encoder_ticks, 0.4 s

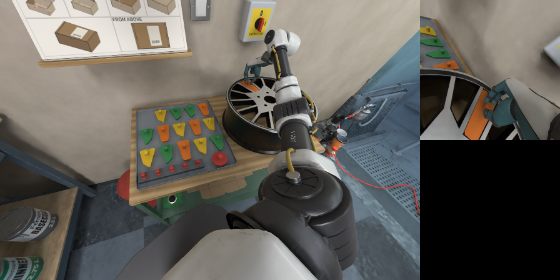R joints 52 61 58 61 -85 -30, 482 -674 981, -1 0 -100, 100 4 -1, 9, tips 15 35 124, 24 59 125, 6 59 125, -10 40 61, -20 39 55. Torso joints 281. Base. Head -40 49. Camera 93 -56 1371, 44 -42 -80, -63 -77 5
2644,2744,2710,2740,1079,1711,9,15,35,124,24,59,125,6,59,125,-10,40,61,-20,39,55,281,0,0,2048,1598,2603

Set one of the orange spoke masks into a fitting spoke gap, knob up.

2644,2744,2710,2740,1078,1712,13,15,32,124,24,62,125,6,62,125,-10,40,60,-21,39,55,281,0,0,2048,1599,2603
